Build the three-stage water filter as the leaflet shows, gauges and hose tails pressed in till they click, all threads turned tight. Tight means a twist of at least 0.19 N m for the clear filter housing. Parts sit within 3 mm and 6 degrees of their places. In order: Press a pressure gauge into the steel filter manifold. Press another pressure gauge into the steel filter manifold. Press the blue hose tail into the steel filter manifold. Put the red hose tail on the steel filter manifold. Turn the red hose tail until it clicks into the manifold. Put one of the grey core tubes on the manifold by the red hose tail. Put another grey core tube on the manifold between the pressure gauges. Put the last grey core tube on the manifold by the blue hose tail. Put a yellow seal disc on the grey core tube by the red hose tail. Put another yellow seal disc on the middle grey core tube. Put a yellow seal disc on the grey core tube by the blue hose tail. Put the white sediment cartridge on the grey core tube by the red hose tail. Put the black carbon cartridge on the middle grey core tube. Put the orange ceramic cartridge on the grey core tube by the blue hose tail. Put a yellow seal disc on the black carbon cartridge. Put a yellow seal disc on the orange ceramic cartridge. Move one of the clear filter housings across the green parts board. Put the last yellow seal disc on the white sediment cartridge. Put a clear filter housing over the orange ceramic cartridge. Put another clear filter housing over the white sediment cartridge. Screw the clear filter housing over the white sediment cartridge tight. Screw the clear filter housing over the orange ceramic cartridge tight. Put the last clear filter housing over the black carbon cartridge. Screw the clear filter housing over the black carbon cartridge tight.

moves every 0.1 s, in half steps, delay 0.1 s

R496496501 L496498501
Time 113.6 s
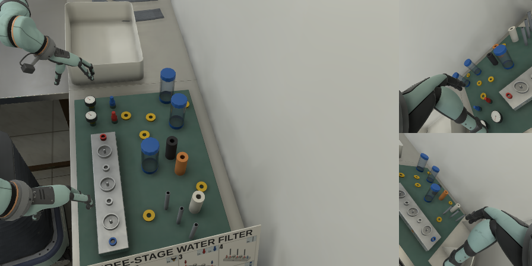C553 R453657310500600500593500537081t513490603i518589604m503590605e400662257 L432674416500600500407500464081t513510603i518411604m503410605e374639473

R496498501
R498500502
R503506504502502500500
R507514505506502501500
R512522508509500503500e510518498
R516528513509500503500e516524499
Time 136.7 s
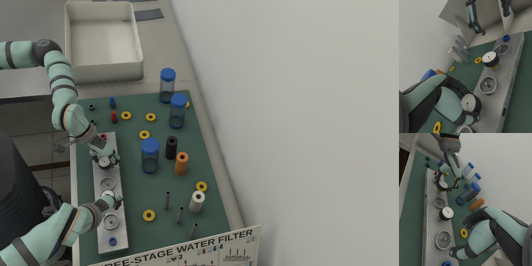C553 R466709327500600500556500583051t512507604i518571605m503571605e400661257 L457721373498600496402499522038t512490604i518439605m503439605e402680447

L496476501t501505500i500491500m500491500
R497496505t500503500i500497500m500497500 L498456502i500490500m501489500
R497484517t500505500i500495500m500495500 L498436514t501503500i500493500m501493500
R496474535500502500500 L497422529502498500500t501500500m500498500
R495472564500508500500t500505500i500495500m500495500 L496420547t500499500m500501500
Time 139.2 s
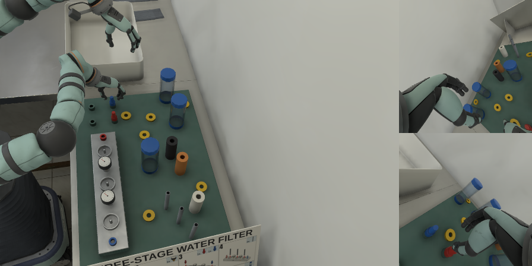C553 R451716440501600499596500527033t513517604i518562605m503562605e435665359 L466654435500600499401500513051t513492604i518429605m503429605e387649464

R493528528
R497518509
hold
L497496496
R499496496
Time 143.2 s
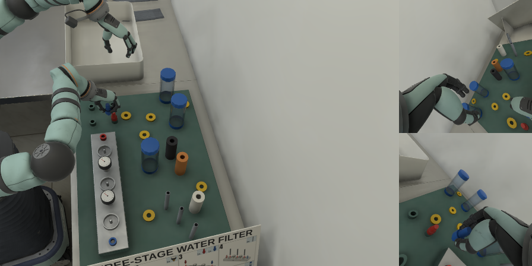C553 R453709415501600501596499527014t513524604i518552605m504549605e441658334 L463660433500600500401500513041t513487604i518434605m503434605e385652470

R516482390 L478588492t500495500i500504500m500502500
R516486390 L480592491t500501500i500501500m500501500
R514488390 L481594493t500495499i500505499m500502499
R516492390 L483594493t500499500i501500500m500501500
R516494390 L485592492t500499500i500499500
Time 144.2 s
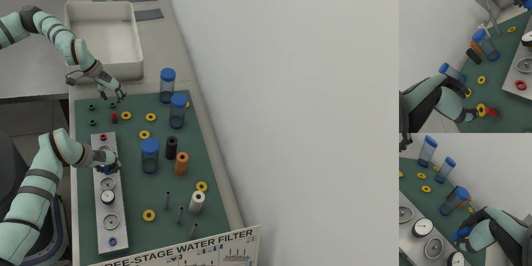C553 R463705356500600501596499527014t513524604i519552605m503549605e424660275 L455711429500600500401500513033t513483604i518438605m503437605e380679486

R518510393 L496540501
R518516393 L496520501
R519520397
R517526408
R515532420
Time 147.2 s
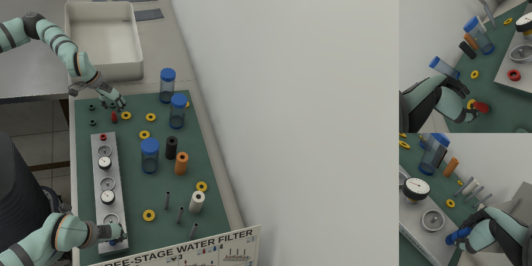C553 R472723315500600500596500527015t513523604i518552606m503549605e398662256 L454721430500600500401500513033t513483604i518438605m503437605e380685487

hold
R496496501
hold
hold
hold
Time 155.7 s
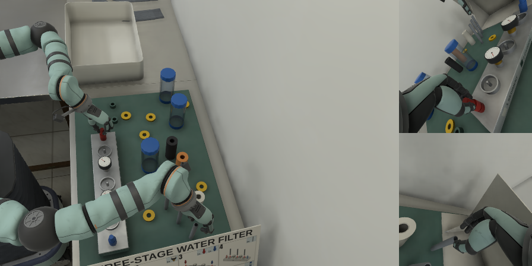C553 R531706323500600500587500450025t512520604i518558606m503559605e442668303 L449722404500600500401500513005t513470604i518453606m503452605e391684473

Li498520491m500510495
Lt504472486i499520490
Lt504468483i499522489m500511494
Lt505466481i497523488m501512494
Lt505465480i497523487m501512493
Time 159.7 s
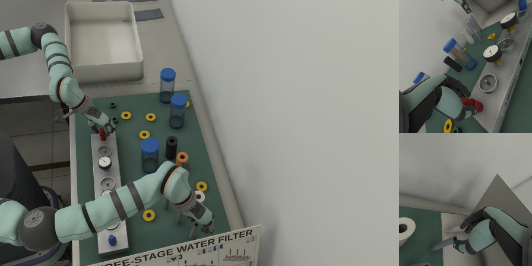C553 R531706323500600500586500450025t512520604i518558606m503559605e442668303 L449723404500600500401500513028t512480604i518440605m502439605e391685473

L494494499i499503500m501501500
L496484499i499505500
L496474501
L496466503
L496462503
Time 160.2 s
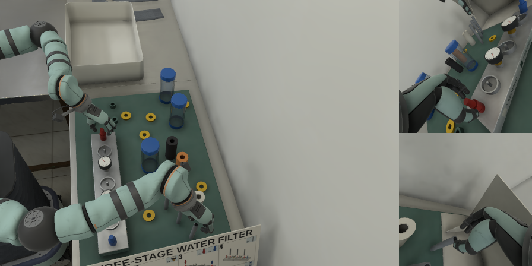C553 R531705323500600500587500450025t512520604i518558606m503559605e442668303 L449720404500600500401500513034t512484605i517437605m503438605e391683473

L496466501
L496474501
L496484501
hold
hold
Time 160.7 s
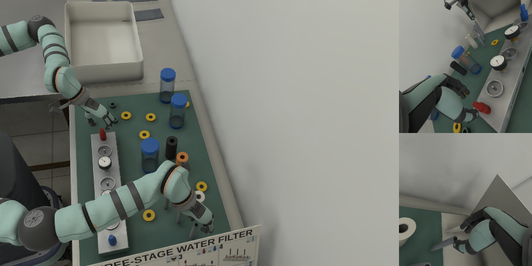C553 R531705323500600500587500450025t512520604i518558606m503559605e442668303 L449713404500600500401500513034t512484605i517437605m503438605e391678473

Lt500497500i500502500m500502500
Lt500495500i500505500m500504500
Lm500504500
Lt500495500i500505500m500504500
Lt500495500i500505500m500504500
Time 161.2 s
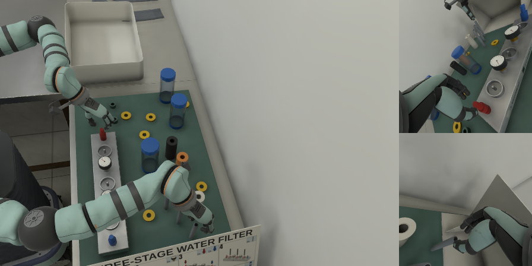C553 R531706323500600500587500450025t512520604i518558606m503559605e442668303 L449713404500600500401500513027t512480605i517441605m504441605e391678473

Li500505500m500504500
Lt500496500i500505500m500504500
Lt500495500i500505500m500504500
Li500505500m500504500
Lt500495500i500505500m500505500
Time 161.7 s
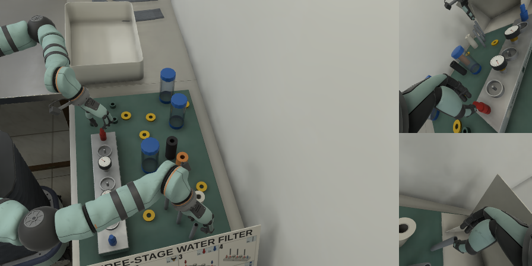C553 R531706323500600500587500450025t512520604i518558606m503559605e442668303 L449713404500600500401500513015t513474605i517448605m504446605e391678473

Lt500495500i500505500m500505500
Lt500495500i500505500m500505500
Lt500495500i500506500m500505500
Lt500495500m500505500
Lt500496500m500505500
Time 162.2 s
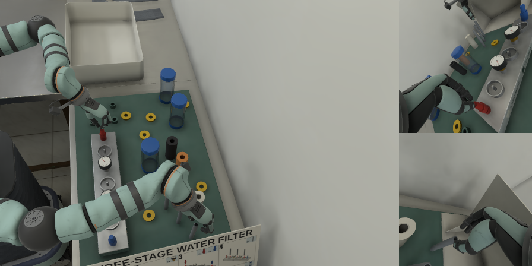C553 R531706323500600500587500450025t512520604i518558606m503559605e442668303 L449713404500600500401500513001t513467605i517455606m504453605e391678473

Lt500495498i500505498m500501499
Lt501487495i499510496m500504498
Lt501486495
Lt501493498i500505498m500501500
Lt501496499i500504499
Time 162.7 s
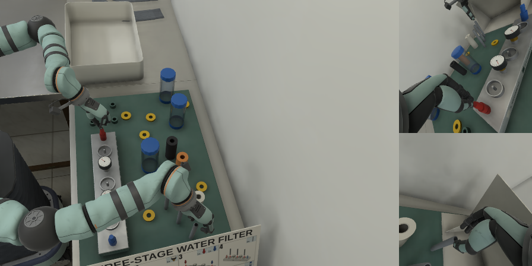C553 R531706323500600500587500450025t512520604i518558606m503559605e442668303 L449713404500600500401500513000t512463604i517458605m503458604e391678473

Lt501497499i500503499
hold
hold
Li500503499
L498500500
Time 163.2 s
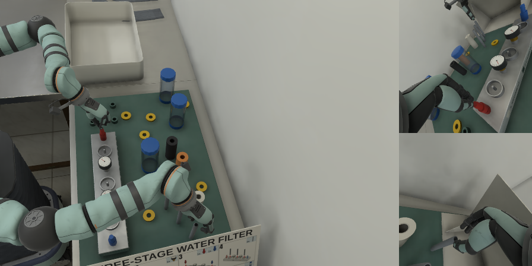C553 R531706323500600500587500450025t512520604i518558606m503559605e442668303 L449713404500600500401500513000t512464604i518457606m503457605e391678473

L498504500
L496506501
L496506501
L496506503
L498506502
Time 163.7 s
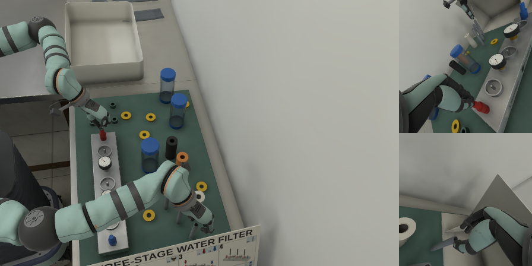C553 R531706323500600500587500450025t512520604i518558606m503559605e442668303 L449715404500600500401500513000t512464604i518457606m503457605e391679473

L498506500
L496506501
L496506501
L496506501t501495498i499504498
L496510501t502485494i498511496m500503499
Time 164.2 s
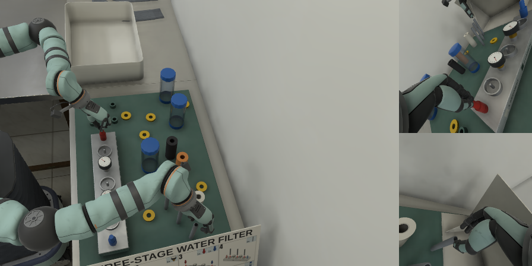C553 R531705323500600500587500450025t512520604i518558606m503559605e442668303 L449717404500600500401500513000t512464604i518457606m504458604e391680473

L498514500t504475488i497518491m500506497
L498516502t504473486i497520490m501507497
L498520502
hold
hold
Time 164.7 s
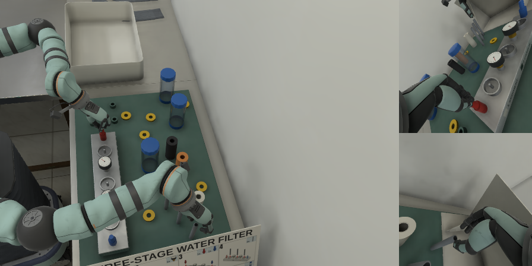C553 R530705323500600500587500450025t512520604i518558606m503559605e442668303 L448718403501600500401501513000t511462604i519459605m505459603e391681473

hold
hold
R500518502 L500508502t504477488i497516492m499505498
R500540502 L500498502t504479490i497515493m499504499
R498558502 L500490502t503488494i498507496m499499500
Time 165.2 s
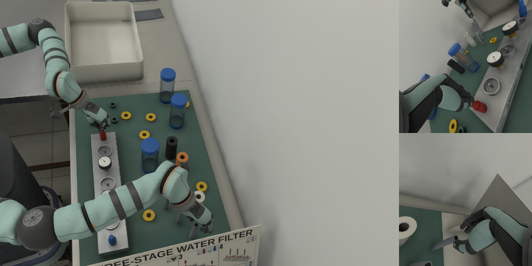C553 R530709323500600500587500450025t512520604i518558606m503559605e442670303 L448718403500600500401500513000t511462604i518459605m504460603e391681473

R496562501t500503500i500495500m500497500 L499484504t502507500i500492501m500487502
R496552501t500505500i500493500m500495500 L499484504t502519501i500484501m500480502
R494536501t500505500i500493499 Lt501521501i501481501m500483501
R494518501t500505500i500493499m500495500 Li500484500m500488501
Rt500504500i500493500m500495500 L496492501t500508500m500495500
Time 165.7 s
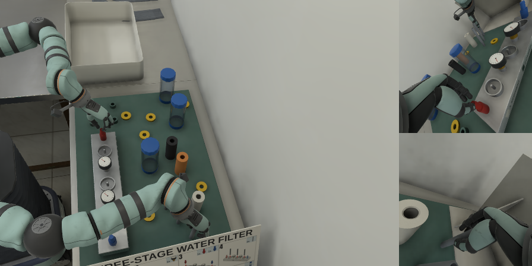C553 R531723323500600500587500450016t513524605i518551605m503554605e442676301 L449716404500600500401500513023t513478605i518444606m504442605e391679473

Rt500504500m500495500 L496474501
R496496501t500505500i499495500m500495500 L499454504
Rt500500499i499494499m500495500 L513450526
Rt500502499i500497499m500499499 L527456552
R496494503t501507498i500495498m501499499 L539476574
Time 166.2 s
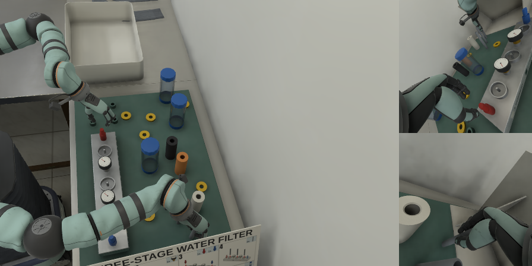C553 R531724323500600500587500450007t513527605i518545606m503549606e442676301 L450708406500600500401500513033t512483605i518438606m504438605e390675474

R496488503t501513496i500494497m501498498 L545496588
R496470503t501515496i499493497m500496498 L548506589
R496448501t501512496m500495498 L545510584
R492422501500496500500i499495498m500494497 L534510567
R487400506500492500500m501492497 L523512549
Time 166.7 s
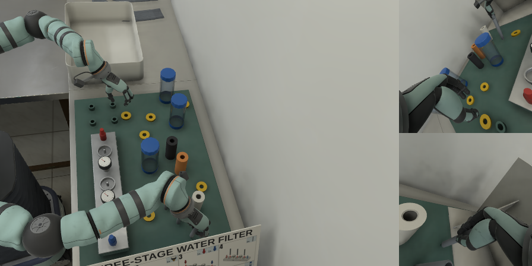C553 R531718323500600500587500450001t513531604i518541604m503550606e442673301 L463707428500600500401500513033t512483605i518438606m504438605e386679480

R480394512500486500500i500498499m501491496e493458505 L510506525
R471394521500480500500e488454500 L501500508
R459400531500476500500
R448410539500476500500
R437424549500476500500
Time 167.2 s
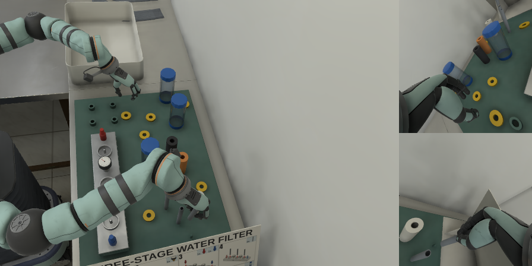C553 R523688329501600500594499466001t514532603i518540604m503550606e437660297 L466709435500600500401500513033t512483605i518438606m504438605e385681481

R429442561500474502500
R420462568500472502500t499508497i499499500
R415480571500470502500
R413496572500470502500
R415506573502470502500
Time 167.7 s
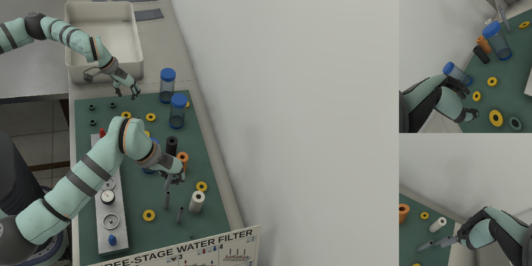C553 R505677344501600500599499489001t513532603i517540604m503550606e434655292 L466709435500600500401500513033t512483605i518438606m504438605e385681481

R415516573502470502500
R417524573500470502500
R419528573500472502500
R419532573500472502500e506498513
R419536571500472502500
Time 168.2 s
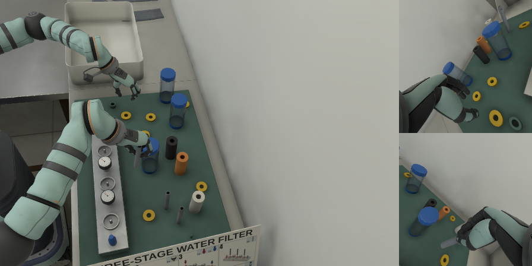C553 R483682363501600500599499517001t513531603i517540604m503550606e433655291 L466709435500600500401500513033t512483605i518438606m504438605e385681481

R419538571500474502500
R421542570501476504500
R424542568502478502500t499509497m501490495
R430544563502482502500
R438542553500486502500
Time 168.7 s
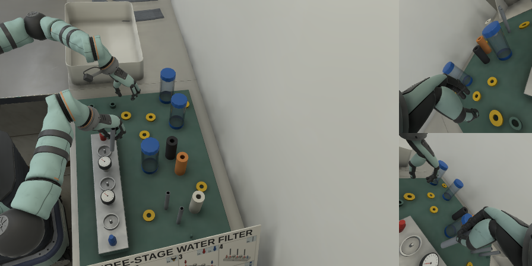C553 R462694382501600500592499540001t513531603i517540604m503550606e436655298 L466709435500600500401500513033t512483605i518438606m504438605e385681481

R459538533
R480534514
R492520503
hold
hold
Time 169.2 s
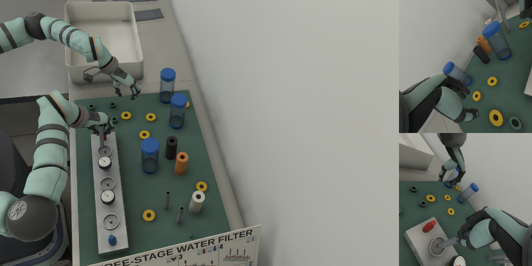C553 R452704390500600500589500545001t513531604i517540604m504550605e439658305 L466709435500600500401500513033t512483605i518438606m504438605e385681481

hold
hold
R498510500505498495500
R498522500509498492500
R498524498507500495500
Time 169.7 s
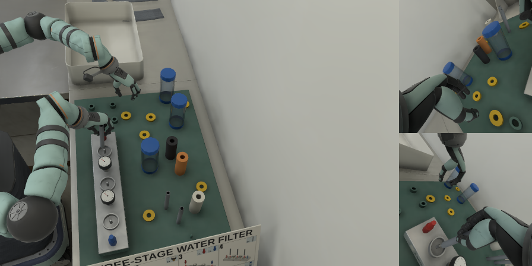C553 R452706390502600503589497546001t513531604i517540604m504550605e440660303 L466709435500600500401500513033t512483605i518438606m504438605e385681481

R498520498
R498516498
R498512500
R498506500
hold
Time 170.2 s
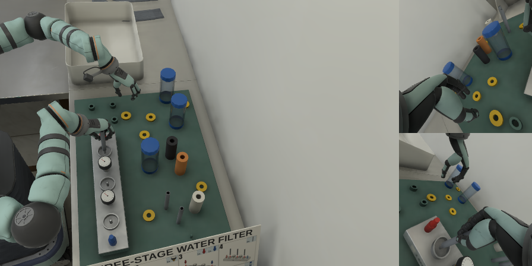C553 R453711390504600505589495546001t513531604i517540604m504550605e440663303 L466709435500600500401500513033t512483605i518438606m504438605e385681481

hold
hold
hold
hold
R498498498
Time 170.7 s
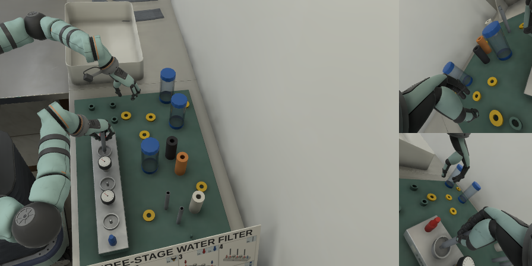C553 R453711390504600505589495546001t513531604i517540604m504550605e440663303 L466709435500600500401500513033t512483605i518438606m504438605e385681481

hold
hold
hold
R498508498t498509497
R498520498t498507498m500493497
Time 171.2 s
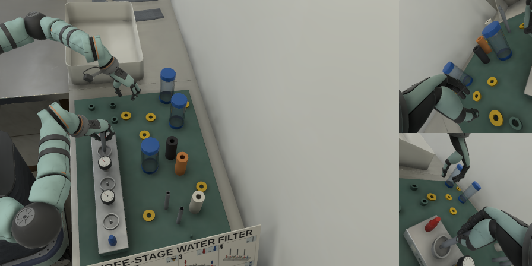C553 R453711390504600505589495546001t513531604i517540604m504550605e440664303 L466709435500600500401500513033t512483605i518438606m504438605e385681481

R498518500t499502499i500499500m500498499
R496508501t501500500i500501500m500501500
Rt500499500i500502500
Rt500499500i500503500m500502500
Rt500498500i500503500m500502500
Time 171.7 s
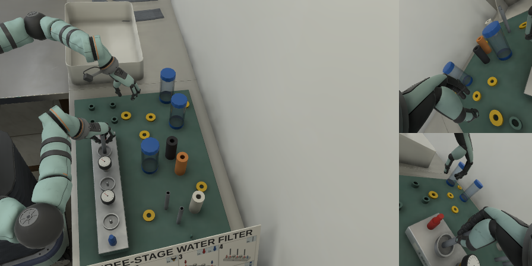C553 R452715390504600505589495546004t513529604i517541604m504551606e441665303 L466709435500600500401500513033t512483605i518438606m504438605e385681481

R500496498t500494500i500509501m500506500
R498482498t500489500i500518501m500507500
R498462500t500491500i500520500m500505500
R498444500t500495500i500511500
R498434500t500500501i501502500
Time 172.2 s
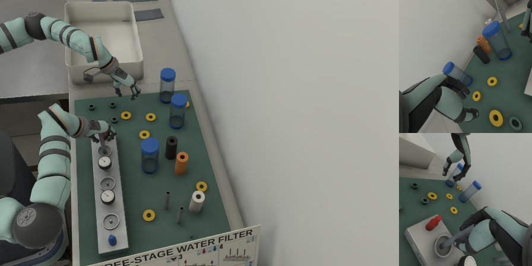C553 R453711390503600505589495546024t513521604i517556605m504558606e440663303 L467709435500600500401500513033t512483605i518438606m504438605e385681481

R496438501m499500500
R496450501t500501500
R498470498
hold
hold
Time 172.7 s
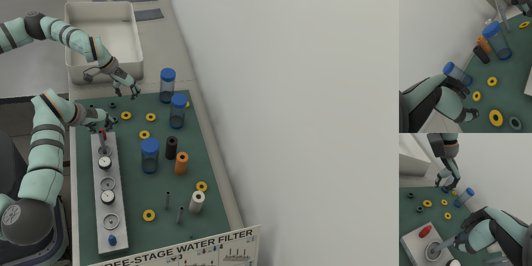C553 R452698390504600505589495546025t513521604i518558605m503558606e438656302 L466709435500600500401500513033t512483605i518438606m504438605e385681481

hold
R498478500 L498476498
R498454500 L498452498
R498430500 L496430499
R498418498 L496412501
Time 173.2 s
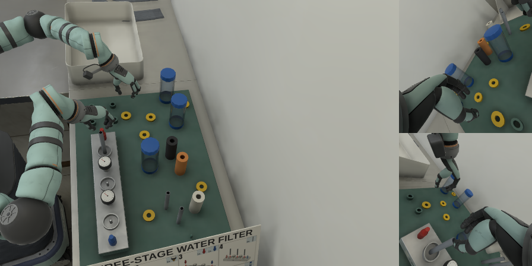C553 R453693390504600505589495546025t513520604i518558605m503558606e437654302 L467704435500600500401500513033t512483605i518438606m504438605e385678480

R496422499 L496402501
R496438501 L498404500
R498464500 L498418498
L498438498
L498464500
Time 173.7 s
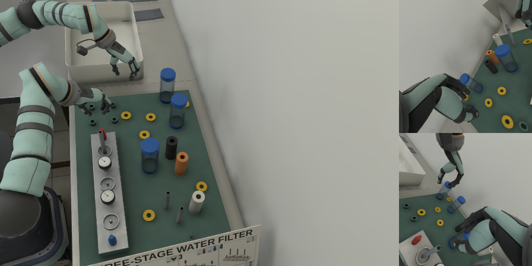C553 R452676390504600505589495546025t513520604i518558605m503558606e434647303 L466679435500600500401500513033t512483605i518438606m504438605e386663475

hold
hold
hold
B501497499
B505489496
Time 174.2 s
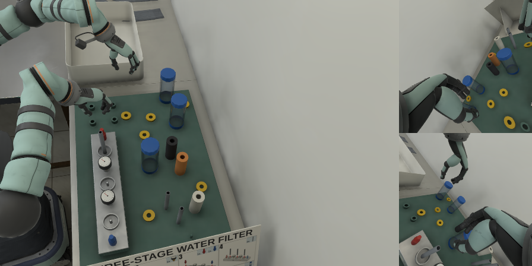C553 R453677390504600505589495546025t513520604i518558605m503558606e434647303 L466676435500600500401500513033t512483605i518438606m504438605e386662474

B511477492
B516465489
B520455486
B523448483
B525445482
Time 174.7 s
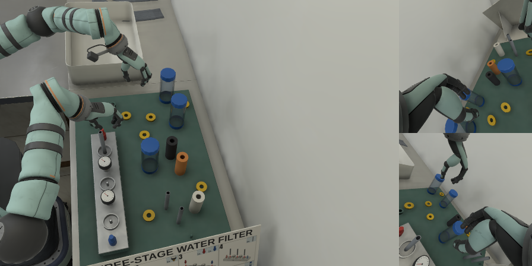C553 R467677372504600504591495542025t513520604i518558605m503558606e447647282 L483676416500600500401500517033t512483605i518438606m504438605e408662455

R494494501500500500500 B525445482
B523447482
B521452484
B518460487
B513471490
